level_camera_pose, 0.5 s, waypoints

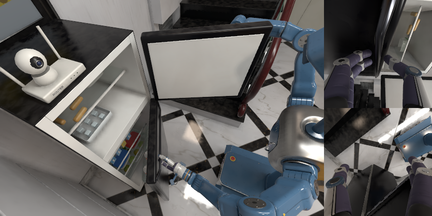R 368 692 870, -1 100 0, 55 0 -83, 126, tips 0 -75 146, 12 74 147, -12 74 147. L -99 845 274, -82 0 57, -1 -100 0, 25, tips 0 21 145, 12 -22 146, -12 -20 147. Camera 1221, -9 80 59, 99 11 0
R592673467499600500555500417126t500500500i500500500m500500500 L475711319418500557499400500025t500500500i500500500m500500500

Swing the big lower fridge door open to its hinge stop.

L480713314423493564505400495027t500501501i500500501
